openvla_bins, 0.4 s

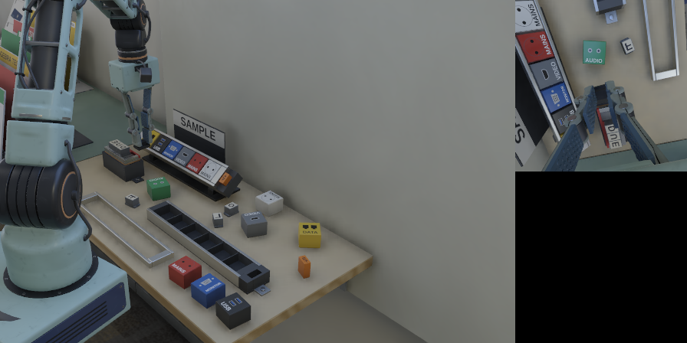R -271 -84 1418, 2 91 42, -72 31 -62, 17. Base. Camera 744, 2 -88 -48

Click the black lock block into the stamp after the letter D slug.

95 129 171 128 131 129 0 128 128 128
